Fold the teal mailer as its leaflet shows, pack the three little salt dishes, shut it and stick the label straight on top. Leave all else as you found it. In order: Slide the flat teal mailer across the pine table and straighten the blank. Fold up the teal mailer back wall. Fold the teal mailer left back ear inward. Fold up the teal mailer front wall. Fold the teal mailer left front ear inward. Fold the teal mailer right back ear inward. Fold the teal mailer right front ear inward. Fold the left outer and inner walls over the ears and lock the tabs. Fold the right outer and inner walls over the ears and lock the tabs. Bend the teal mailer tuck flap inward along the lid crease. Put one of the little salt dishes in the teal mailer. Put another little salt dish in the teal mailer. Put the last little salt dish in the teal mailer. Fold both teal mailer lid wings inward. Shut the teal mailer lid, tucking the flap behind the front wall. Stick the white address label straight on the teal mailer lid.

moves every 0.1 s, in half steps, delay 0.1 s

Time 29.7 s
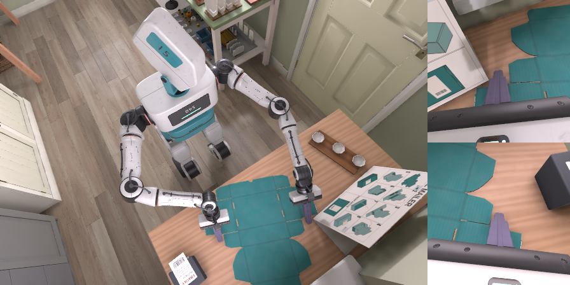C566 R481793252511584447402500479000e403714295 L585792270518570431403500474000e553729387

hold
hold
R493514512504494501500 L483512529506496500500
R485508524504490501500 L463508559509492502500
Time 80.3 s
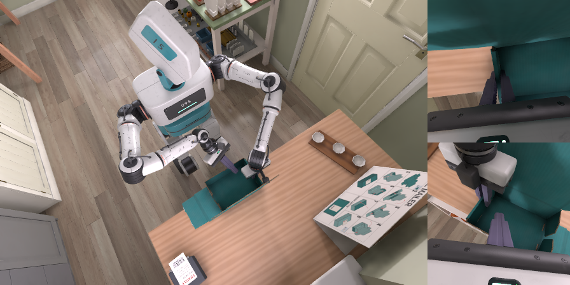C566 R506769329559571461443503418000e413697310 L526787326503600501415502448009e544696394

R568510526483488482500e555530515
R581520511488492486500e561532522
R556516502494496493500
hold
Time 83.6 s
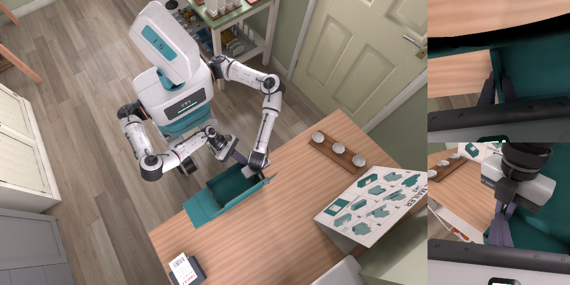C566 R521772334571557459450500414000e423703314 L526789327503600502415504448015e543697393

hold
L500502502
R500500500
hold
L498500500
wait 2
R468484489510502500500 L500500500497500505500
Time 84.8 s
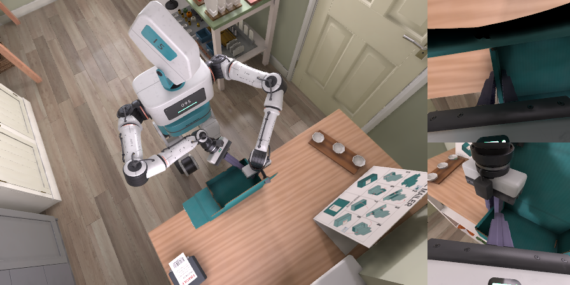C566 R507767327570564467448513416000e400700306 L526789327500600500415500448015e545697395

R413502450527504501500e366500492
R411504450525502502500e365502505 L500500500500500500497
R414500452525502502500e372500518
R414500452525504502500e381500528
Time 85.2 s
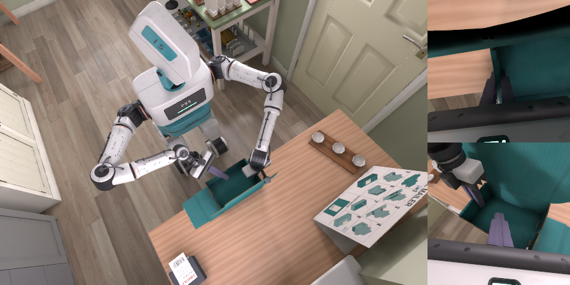C566 R487767316569570479446529421000e370700306 L526789327500600500415500448009e545697395

R414502452527504501500e387506535
R414506452527504501500
R412510454525504502500
R412518460525502502500
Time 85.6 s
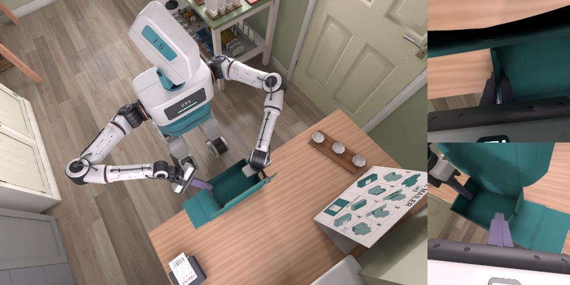C566 R468768306568573492444544430000e347704314 L526789327500600500415500448009e545697395

R411526467527502501500
R412530469527502501500
R412532469525502502500
R413532466525502502500
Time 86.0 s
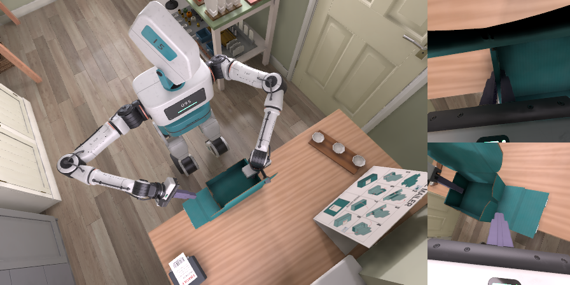C566 R449773297567574505442557442000e333713323 L526789327500600500415500448009e545697395

R414534468525502502500
R420544470527502501500
R432558476525502502500
R464574488521502501500
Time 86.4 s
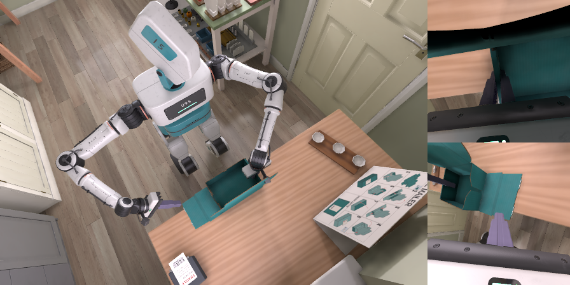C566 R430782290567572519441567456000e330717326 L526789327500600500415500448009e545697395

R503584503515502502500
R536582514509502502500
R552570520
R536540514
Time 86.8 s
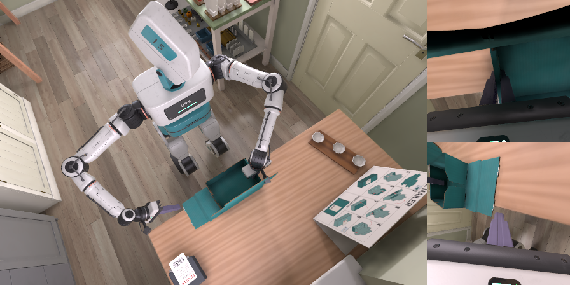C566 R433799292567570526440571463000e338720319 L526789327500600500415500448009e545697395

R514512505
R500500500498500500500
hold
R500494500
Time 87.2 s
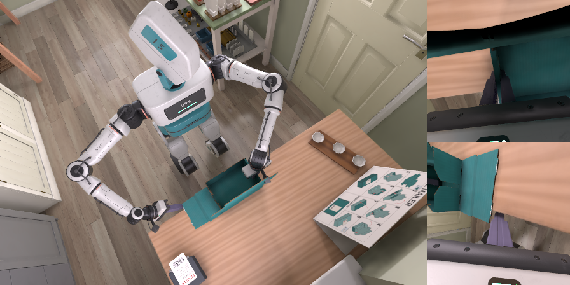C566 R436803293567570525440571463000e339721318 L526789327500600500415500448009e545697395

R505468503
R509438504
R516426498500500502500
R527426493501498504500
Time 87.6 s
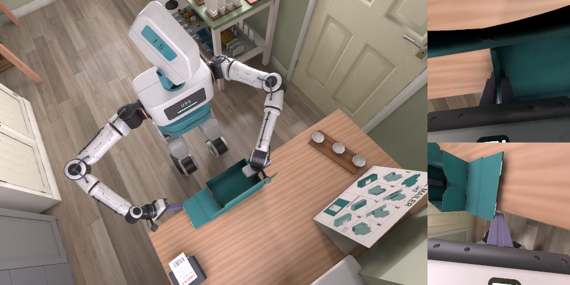C566 R437794293567570525440570463000e337718319 L526789327500600500415500447009e545697395

R535428491501494506500
R541428492502492510500e542468471
R548432494503492512500e550460469
R549438498501492514540
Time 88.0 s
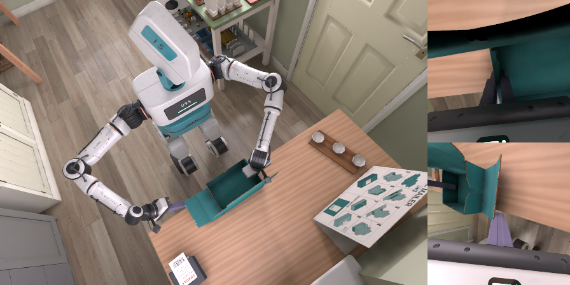C566 R445778292561574528437567461000e345711314 L526789327500600500416500446009e545697395

R535452493501492514500
R526464487502494510540
R536482495501498506540
R549496506500500502540
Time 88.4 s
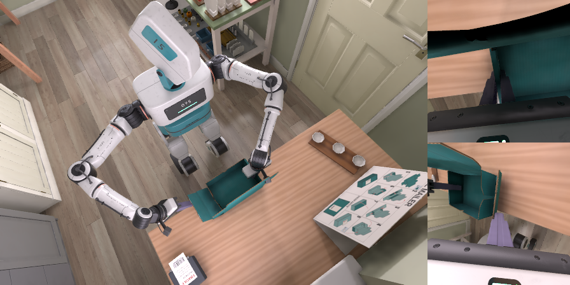C566 R452769290553579532433562459014e356706309 L526789327499600500415499447009e545697395

R537502507500500500540
R513502503500500498531
hold
R500500498
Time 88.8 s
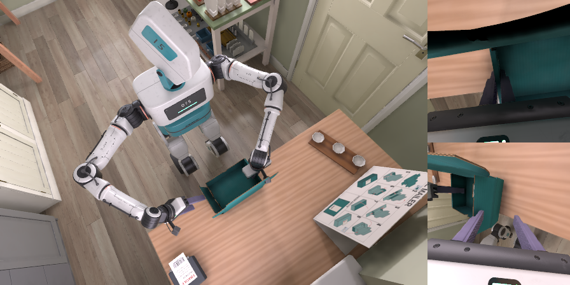C566 R458769291552579532433561458074e359706308 L526789327500600500415500447009e545697395

R500500500500500500500
R500500500
hold
hold
R522502507500500500515
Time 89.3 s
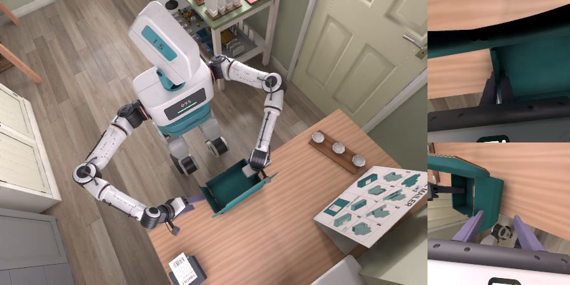C566 R458769291552579532433561458074e359706308 L526789327500600500415500447009e545697395

R545506514e534490489
R553508515
R551510514500500500504
R551516516
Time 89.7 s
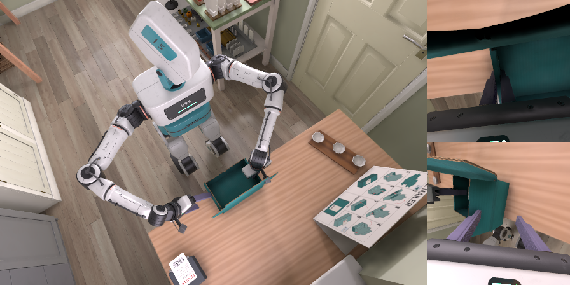C566 R467770294552579533433561458089e367705306 L526789327500600500415500447009e545697395

R553522515500500500476
R548522511
R539524507499502502491
R531518500497502503500e534496496
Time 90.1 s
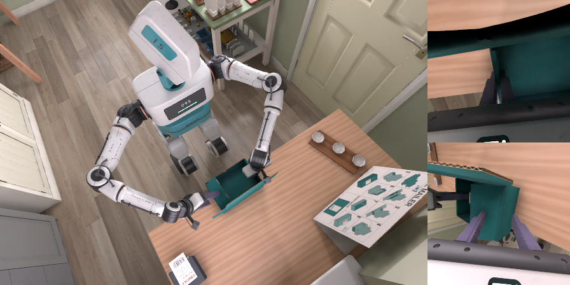C566 R477773297552579534434562458065e374707304 L526789327500600500416500447009e545697395

R524516496494502508500e534490498
R516512498488502517500e544472501
R509508502484500527497e553456507
R504508501481500532500
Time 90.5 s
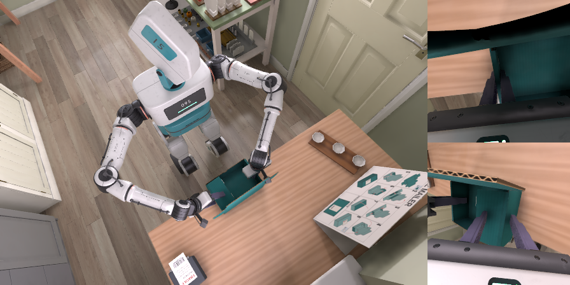C566 R482777298544585528428552455054e385701304 L526789327500600500416500446009e545697395

R502512500479500532497
R500516498479500532500
R500518498481500530496
R498518499481502530500
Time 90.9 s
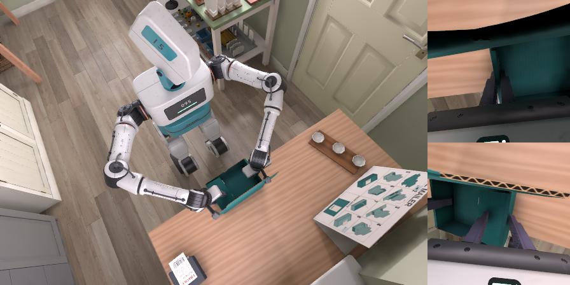C566 R482779298522596514419527448047e399694308 L526789327500600500416500446009e545697395

R498522499483500529495
R495528497483500529500
R493538496482500527496e562512515
R486544493483500529500e554528511
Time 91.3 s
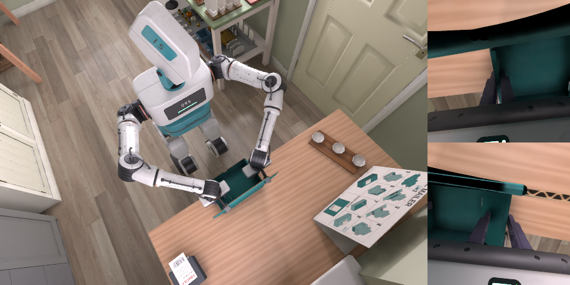C566 R482783297501600500415501447039e413692312 L526789327500600500416500447009e545697395

R483544492484500527491e548534509 L498500499498502500508
R485530491
R488522495499500502490
R488520495503502497500
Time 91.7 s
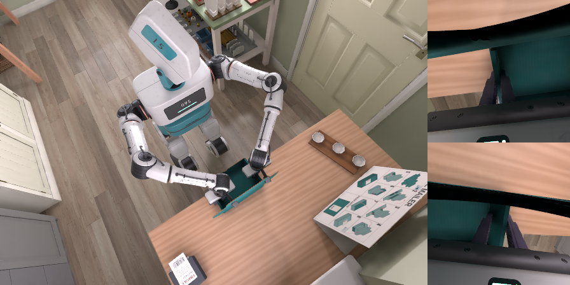C566 R480787295488599492416486447028e417695313 L526789327500600500415500447017e545697395

R489518497505502495490 L501496498
R489516499506500492500 L501470498e497480505
R492516500506500492494 L500438498e494466510
R493510498 L500424500e495464512
